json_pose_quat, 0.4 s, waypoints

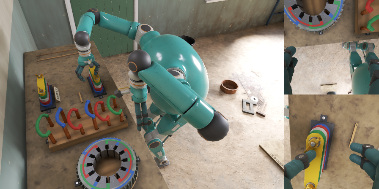R 448 -75 138, 0 0 -100, 92 39 0, 61, tips 0 -37 141, 12 41 142, -12 41 142. L 269 357 271, 0 0 -100, 0 -100 0, 126, tips 0 75 145, 12 -74 147, -12 -74 147. Base. Camera 391 832 846, -20 -69 -70, -97 25 3
{"right": {"position": [0.448, -0.075, 0.138], "rotation": [0.000, 0.554, 0.832, -0.001], "gripper": 0.061, "thumb": [0.000, -0.037, 0.141], "index": [0.012, 0.041, 0.142], "middle": [-0.012, 0.041, 0.142]}, "left": {"position": [0.269, 0.357, 0.271], "rotation": [0.000, 1.000, 0.000, 0.000], "gripper": 0.126, "thumb": [0.000, 0.075, 0.145], "index": [0.012, -0.074, 0.147], "middle": [-0.012, -0.074, 0.147]}, "base": [0.000, 0.000, 0.000]}

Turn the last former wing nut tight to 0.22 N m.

{"right": {"position": [0.429, -0.042, 0.137], "rotation": [0.002, 0.491, 0.871, -0.001], "gripper": 0.067, "thumb": [0.000, -0.043, 0.142], "middle": [-0.012, 0.041, 0.143]}}
